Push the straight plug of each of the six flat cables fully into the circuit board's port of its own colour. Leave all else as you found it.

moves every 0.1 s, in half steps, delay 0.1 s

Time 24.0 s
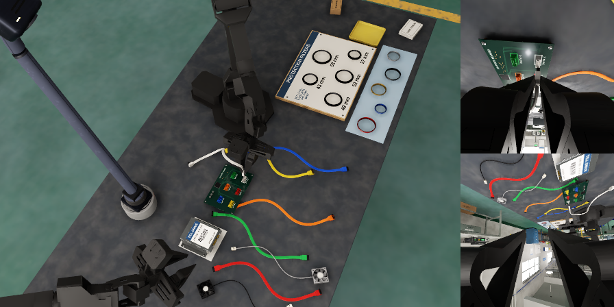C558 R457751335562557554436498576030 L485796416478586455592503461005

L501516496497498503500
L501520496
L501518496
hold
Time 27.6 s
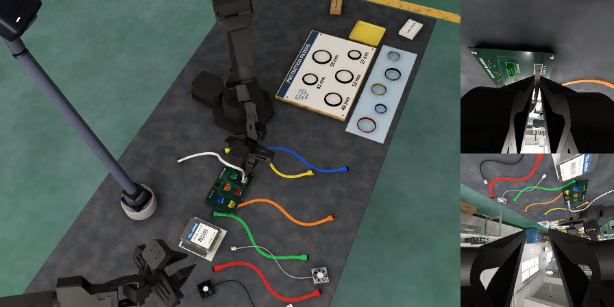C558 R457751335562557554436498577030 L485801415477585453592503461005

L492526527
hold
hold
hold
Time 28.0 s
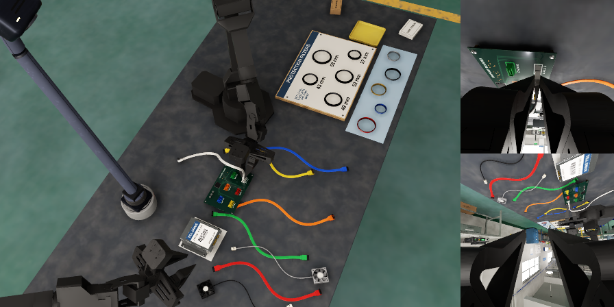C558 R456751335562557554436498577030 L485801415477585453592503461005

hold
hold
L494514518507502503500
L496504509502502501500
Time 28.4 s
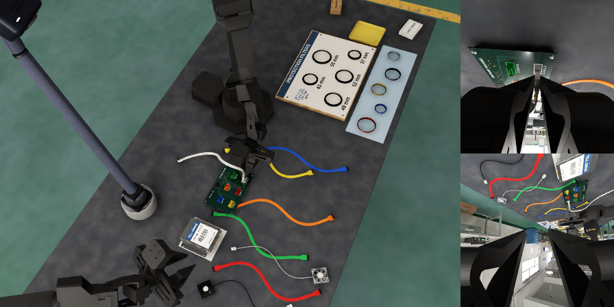C558 R456751335562557554436498577030 L485801415477585453592503461005

L499498502500500502500
L500494498498500500500
L499490496
L499490494
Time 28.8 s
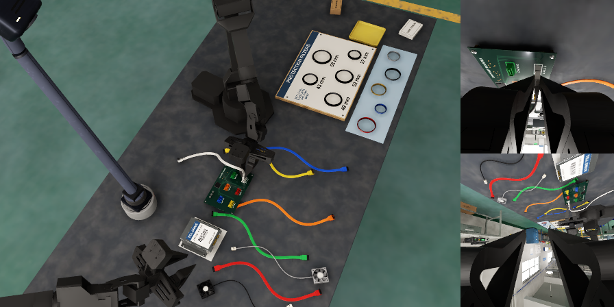C558 R456751335562557554436498577030 L485801415477585453592504461005

hold
hold
hold
hold
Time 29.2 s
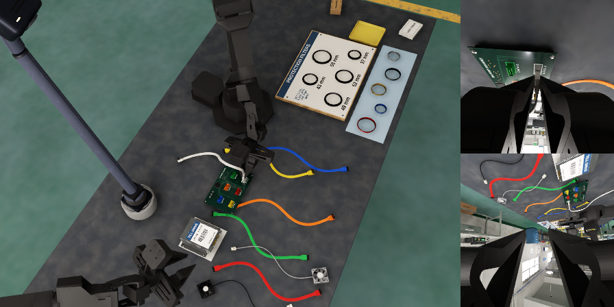C558 R456751335563557554436498577030 L485801415477585453592504461005

L499490494496500501514
hold
hold
hold
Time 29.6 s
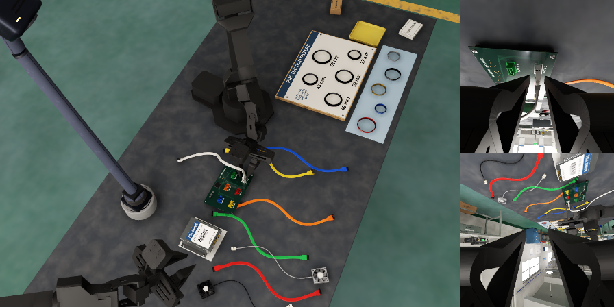C558 R456751335563557554436498577030 L485801415477585453592504461019

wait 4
L503480495496500499500
L506464499494500499500
L511444502
L516424506492500500500
L528412504489504496510
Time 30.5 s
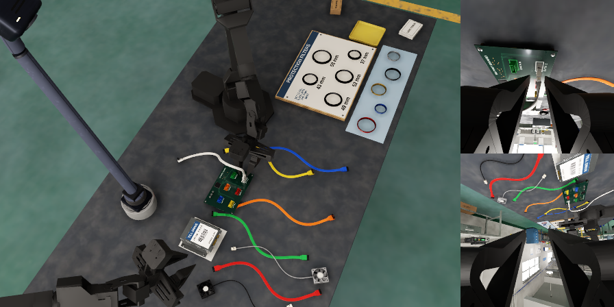C558 R456751335563557554436498577030 L485797416476585453592505462019

L542404496482512492500
L559402480476518487500
L578400463470524485500
L590406448470530487500
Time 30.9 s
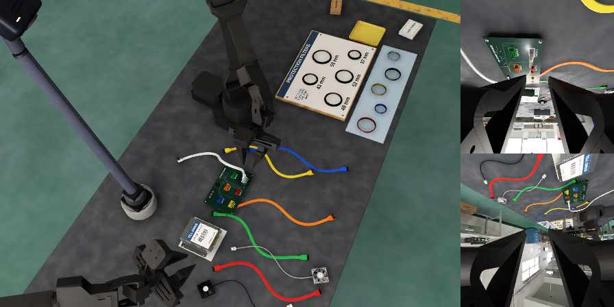C558 R456751335563557554436498577030 L492784416476582448589498455029

L602416437471534488500
L611436430478536495500
L620458426485538499500
L628478424492542502500
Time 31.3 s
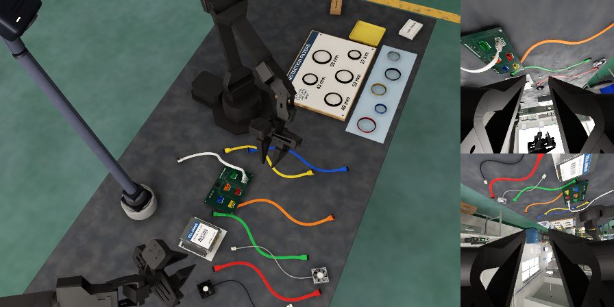C558 R456751335563557554436498577030 L505774409471577443579485440029

L630492426497544503500
L629506428499544504500
L625522431502542508500
L621542436505540511500
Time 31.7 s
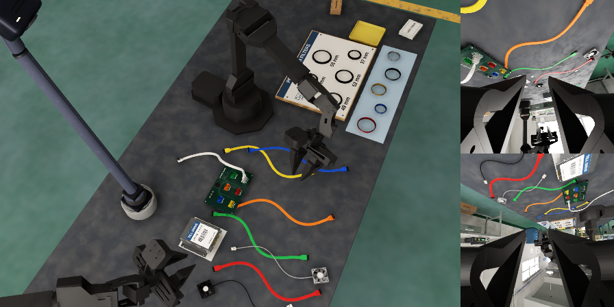C558 R456751335563557554436498577030 L525773397456575450562485423029

L611560441506538515500
L595566451506534517500
L575562460506528515500
L553548473505520511500
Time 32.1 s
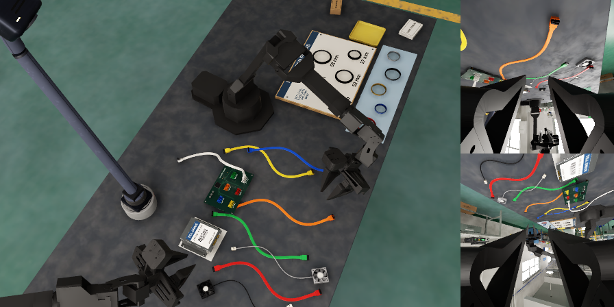C558 R456751335563557554436498577030 L543783388441572464545493411029

L537530483502514508500
L524514490
L517500494498504500500
hold
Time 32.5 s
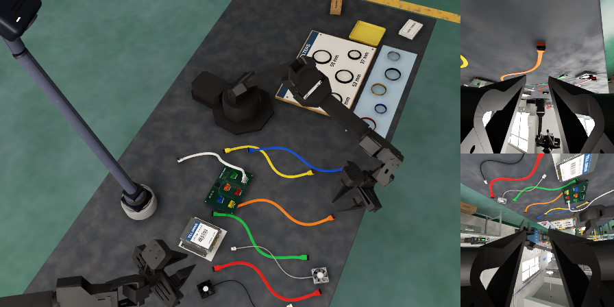C558 R456751335563557554436498577030 L549792385433569473537499407029

hold
hold
L505488497
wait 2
L502496491497504497500
L497506486497506495500
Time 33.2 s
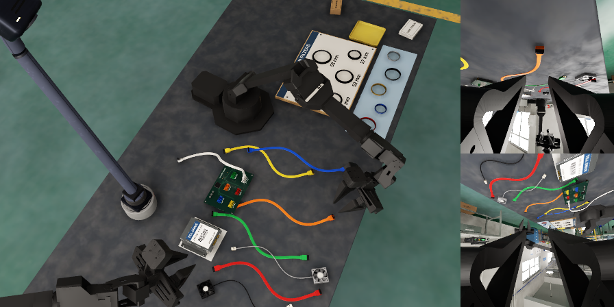C558 R456751335563556554436498577030 L550792384432569473536500407029

L492518483497508495500
L487528480497510497500
L489532480497510497500
L492532483497508497500
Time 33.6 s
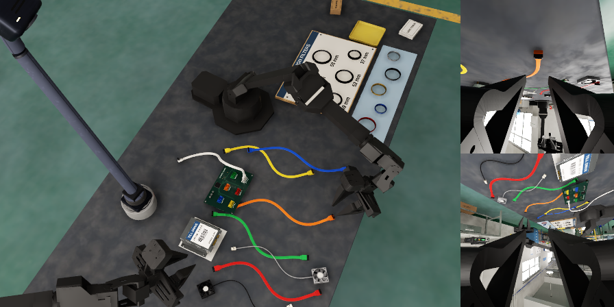C558 R456751335563556554436498577030 L549796383432569476533499406029

L497526486497506497500
L500520490
L499514494498502499500
L497510497498502499500
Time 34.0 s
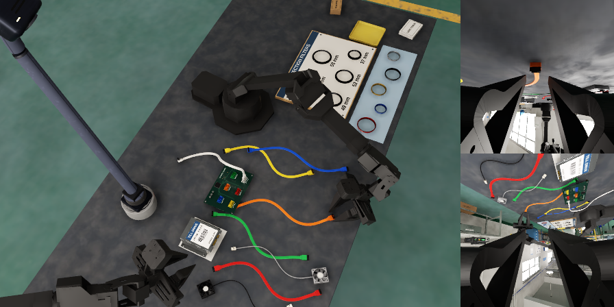C558 R456751335563556554436498577030 L547803382431569479529500404029

L496506499500502500500
hold
hold
hold
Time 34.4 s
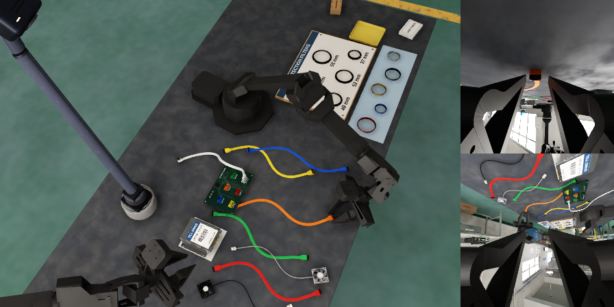C558 R456751335563556554436498577030 L547805382431569479529501404029

L499492496498500499471
hold
hold
hold
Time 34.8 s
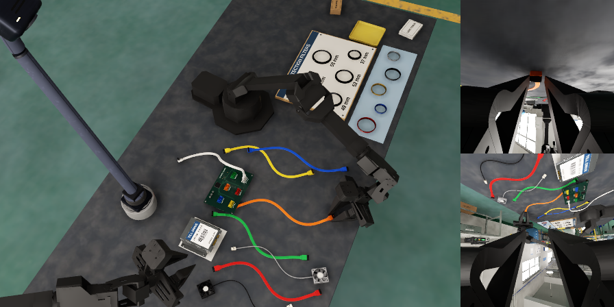C558 R456751335563556554436498577030 L547806382431569480529501404014

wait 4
L513476503498496499500
L528462512496490499500
L554456526496480499500
L579454539495472497500
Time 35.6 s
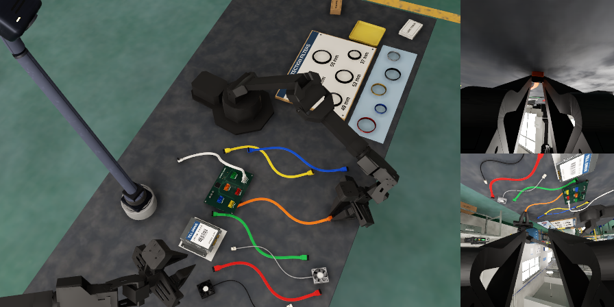C558 R456751335563556554436498577030 L548806383430568479531502405013

L597456545494468493500
L603460543492468494500
L589468536492474494500
L572472524492482494500
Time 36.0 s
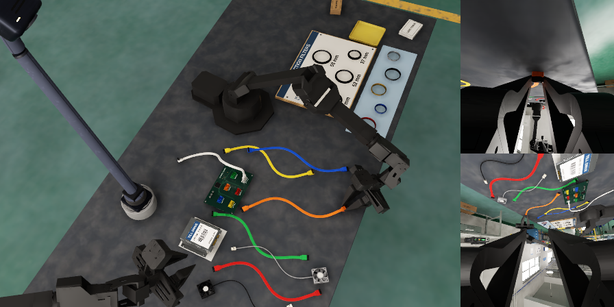C558 R456751335563556554436498577030 L561804391434568468546502411013

L548482513494488493500
L530488505
L516490500497496497500
hold
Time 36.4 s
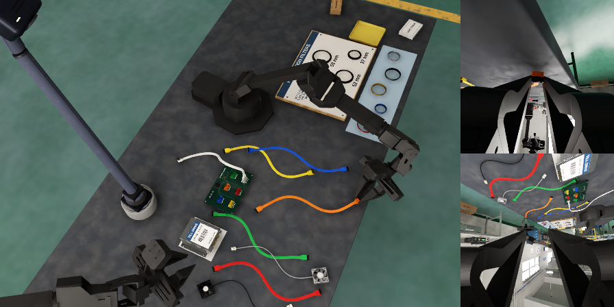C558 R456751335563556554436498577030 L568803395438569463551500414013

hold
hold
hold
L509488496497498497516
hold
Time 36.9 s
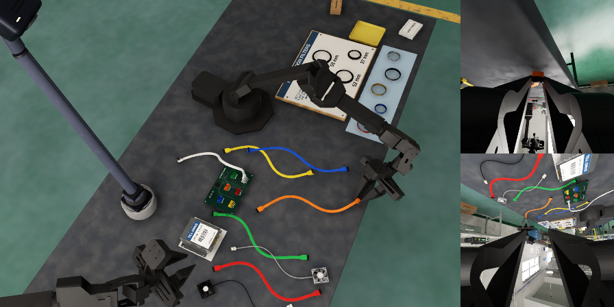C558 R456751335563556554436498577030 L569804395438569463552500414014

hold
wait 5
L510478498
L510464500497500497500
L507446494497504495500
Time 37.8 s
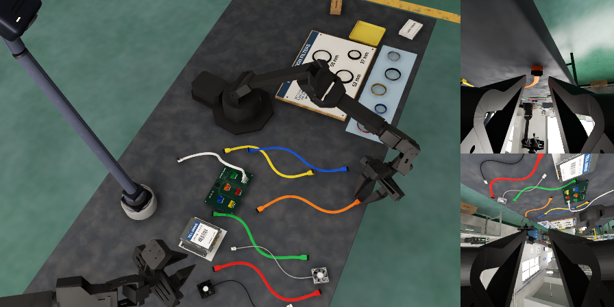C558 R456751335563556554436498577030 L569804395438569463552500414029

L498430484498508490500
L479426464500514482500
L452428435500522473500
L427434408499530463500
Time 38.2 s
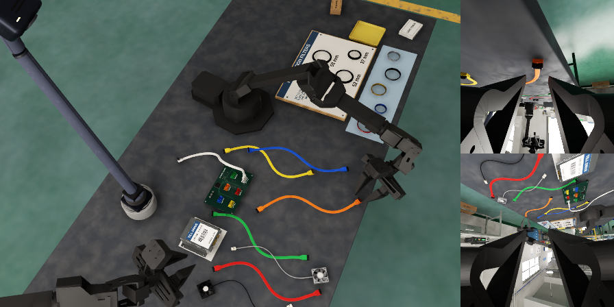C558 R456751335563556554436498577030 L568801394437570465550502413029

L410444388500536459500
L400450382502538456500
L398452380502538456500
L400452384502538456500
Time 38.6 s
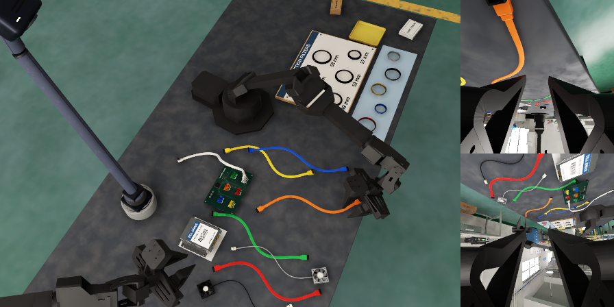C558 R456751335563556554436498577030 L555798380445581480533499406029

L401456388500538457500
L409468400503536462500
L419478417505530468500
L438480437502522475500
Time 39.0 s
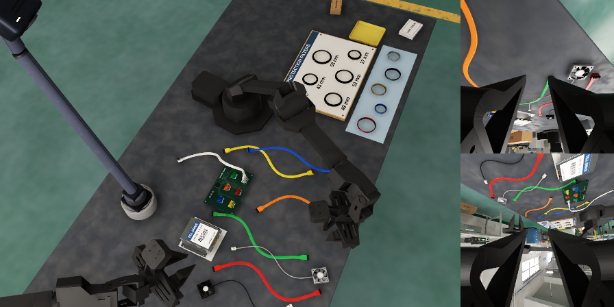C558 R456751335563556554436498577030 L536793361463593494510497401029

L459482458500514482500
L479484474497508488500
hold
R501480498503502495500
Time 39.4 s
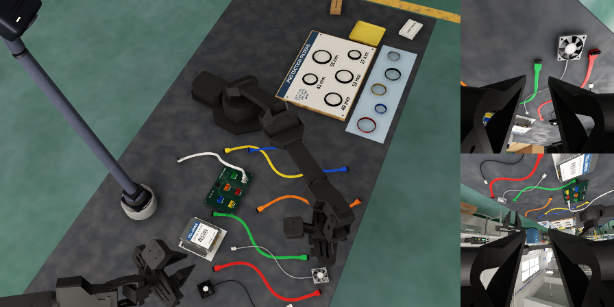C558 R456751335563556554436498577030 L528793354470595499501499400029

L503482495497500497500
hold
hold
hold
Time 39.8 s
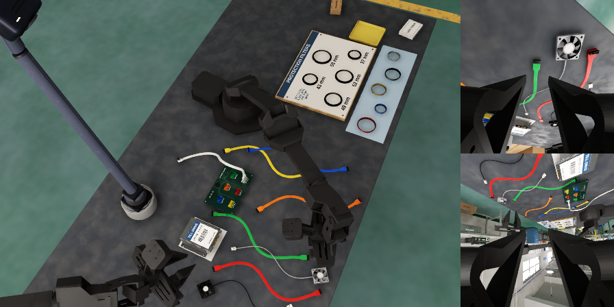C558 R456751335563556554436498577030 L529793354471596499501499400029

L499488496495502497494
L499494496493502497500
L497508497
L495508495
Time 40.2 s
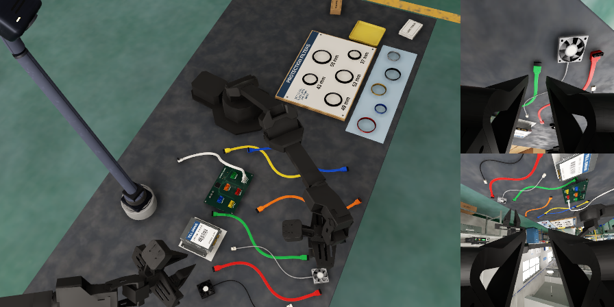C558 R456751335563556554436498577030 L528798354471596500500500400023

L494504493491502496500
L494506493
L494510493493504497500
L495512495
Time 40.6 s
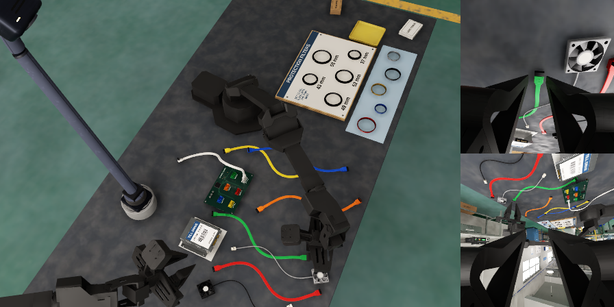C558 R456751335563556554436498577030 L527805355471596501499501400023

L497502495495502497500
L499496494
L499490494
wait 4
L498492490495502497500
L497492486493502497496
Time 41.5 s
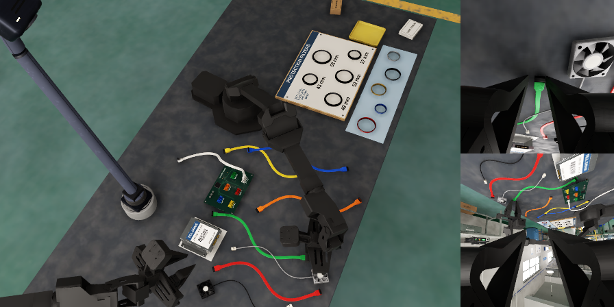C558 R456751335563556554436498577030 L527807355471596500499500400022

hold
L497490486495502497479
hold
hold
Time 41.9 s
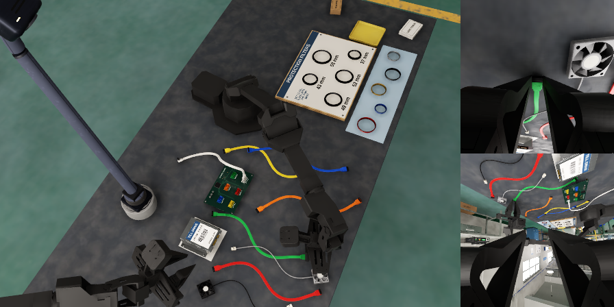C558 R456751335563556554436498577030 L527807354471596499499499400014

hold
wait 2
L505478505495500497500
L515466521
L524458542
